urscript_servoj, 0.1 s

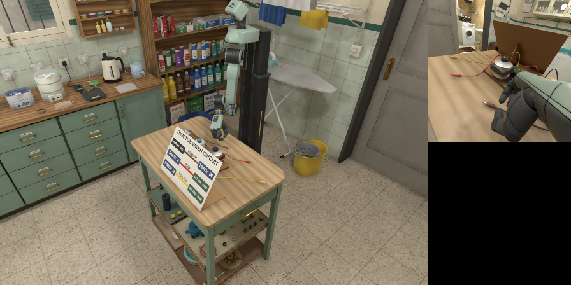R joints -43 4 129 11 -90 22, 385 394 47, -17 35 -92, 84 54 5, 5, tips 22 39 128, 24 74 131, 8 52 89, -13 48 79. Torso joints 566. Base. Camera 1125 1675 1077, -38 -72 -58, -88 47 -1
servoj([-0.7478, 0.0766, 2.2549, 0.1925, -1.5666, 0.3824])
rq_move(243)
set_thumb([0.022, 0.039, 0.128])
set_index([0.024, 0.074, 0.131])
set_middle([0.008, 0.052, 0.089])
set_ring([-0.013, 0.048, 0.079])
set_torso([0.566])
set_base([0.000, 0.000, 0.0000])

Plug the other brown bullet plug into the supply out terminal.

servoj([-0.7709, 0.0838, 2.2095, 0.1753, -1.5259, 0.3929])
rq_move(236)
set_thumb([0.022, 0.036, 0.128])
set_index([0.024, 0.076, 0.130])
set_base([0.000, 0.000, 0.0001])
